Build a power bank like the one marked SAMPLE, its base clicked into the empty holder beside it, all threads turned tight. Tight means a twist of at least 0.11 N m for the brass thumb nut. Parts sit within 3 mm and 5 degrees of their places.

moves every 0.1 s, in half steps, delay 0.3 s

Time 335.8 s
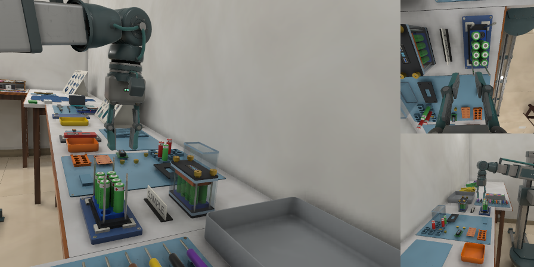C511 R465536395500600500413500451032e449483373

R523520627
R523520627
R523520627
R523520627
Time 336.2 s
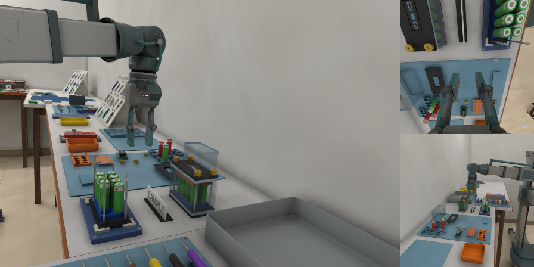C511 R469540417500600500413500451032e454486394

R524520629
R523520627
R522520625
R522520621
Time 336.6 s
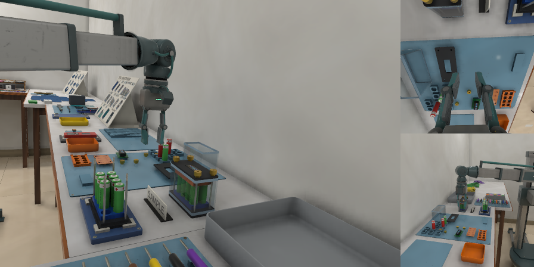C511 R473543440500600500413500451032e459488416

R519516605
R514514582
R508508547
hold
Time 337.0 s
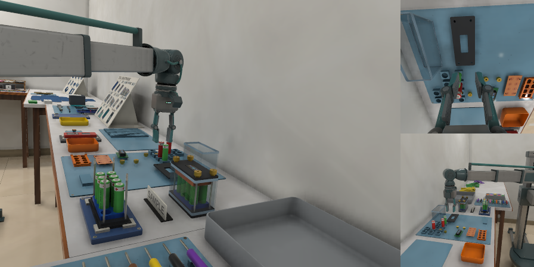C511 R477547462500600500413500451032e465491438

hold
R500500500
hold
hold
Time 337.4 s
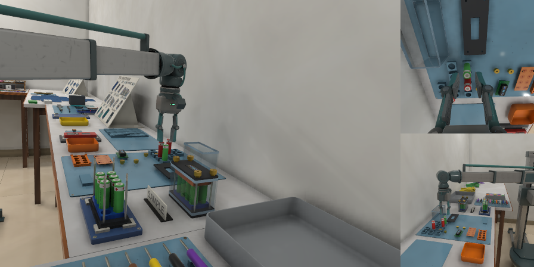C511 R479548470500600500413500451032e467493449

R500504500
R500508500
R499512503
R498512505
R498514505
R499516503
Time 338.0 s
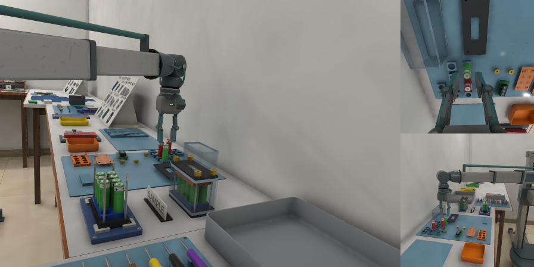C511 R479549470500600500413500451032e467493448

R498514501
R500510500
R500506500
hold
